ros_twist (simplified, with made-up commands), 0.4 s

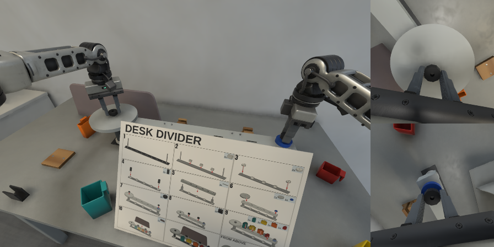R 566 -199 911, 0 0 -100, -98 18 0, 32. L 552 420 912, 0 0 -100, -67 74 0, 32. Base. Head 14 38. Camera 124 21 1250, 76 19 -62, 25 -97 0

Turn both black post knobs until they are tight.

right_twist: {linear: {x: -0.002, y: 0.000, z: 0.000}, angular: {x: 0.00, y: 0.00, z: -1.29}}
right_gripper: {position: 0.026}
left_twist: {linear: {x: 0.000, y: 0.000, z: 0.000}, angular: {x: 0.00, y: 0.02, z: -1.30}}
left_gripper: {position: 0.026}
cmd_vel: {linear: {x: 0.000, y: 0.000}, angular: {z: 0.000}}
head: {pan: 0.00, tilt: 0.00}
